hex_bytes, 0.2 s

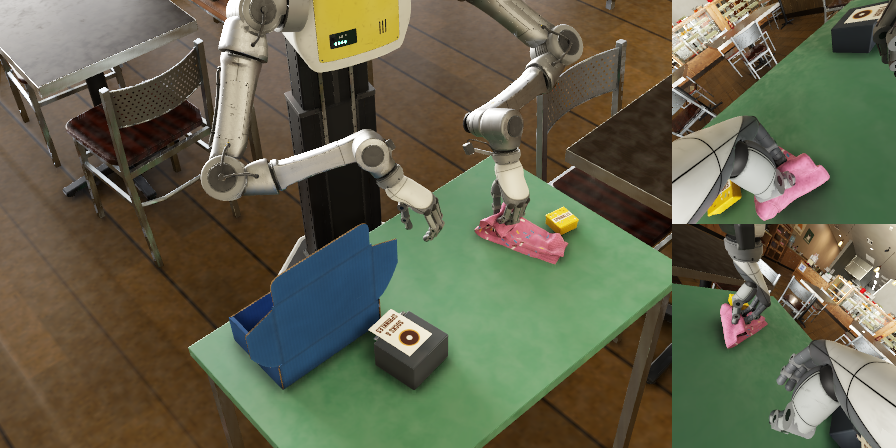R 87 1417 1473, 0 100 0, 90 0 -44, 36, tips 14 25 134, 25 77 135, 7 77 135, -11 77 131. L 284 1473 1555, -17 97 16, -39 -22 89, 3, tips 17 -42 133, 18 -60 135, 6 -61 133, -11 -54 130. Base. Camera 1536, -5 69 73, 100 8 0

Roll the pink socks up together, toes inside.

800800800800800800A798008008008008008008008008008008008007BE74D7B26A686C6C6FFF8017ED7F2800800800800800800800800800800800800
